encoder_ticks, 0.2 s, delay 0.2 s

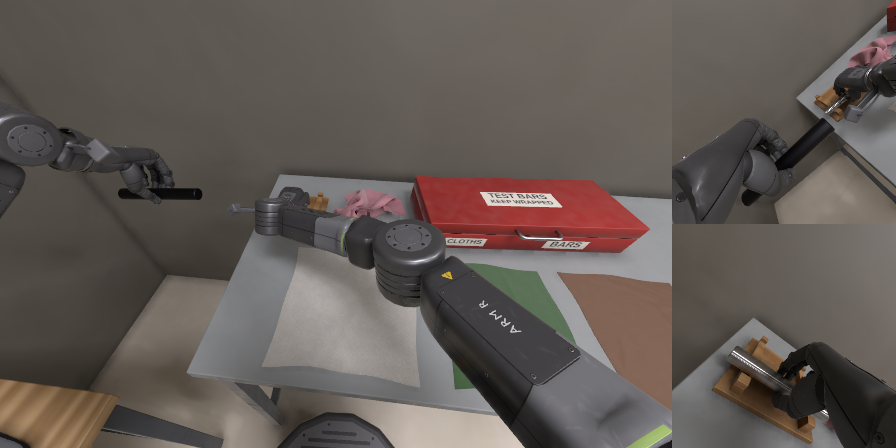R joints 78 -21 -101 38 -155 63 -90, 640 162 897, 37 -4 -93, 92 -8 37, 20, tips 15 30 125, 24 65 126, 6 66 125, -10 40 66, -21 39 60. L joints 49 68 -22 103 72 -78 10, 496 402 1070, 8 -2 -100, -98 20 -9, 17, tips 15 -31 124, 20 -63 126, 3 -62 126, -13 -61 120, -27 -58 109. Torso joints 308. Base. Head 3 43. Camera 91 9 1402, 71 3 -71, 5 -100 0
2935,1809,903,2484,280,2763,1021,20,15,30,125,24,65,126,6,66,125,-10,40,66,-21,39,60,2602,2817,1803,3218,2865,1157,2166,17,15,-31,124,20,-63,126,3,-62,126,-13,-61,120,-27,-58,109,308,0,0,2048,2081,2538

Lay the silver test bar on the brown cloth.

2936,1811,903,2489,279,2765,1023,1,20,71,103,20,42,116,5,46,115,-10,40,61,-20,39,56,2605,2817,1803,3221,2866,1153,2167,2,16,-70,104,20,-39,116,4,-52,121,-11,-53,117,-27,-58,108,308,0,0,2048,2081,2538
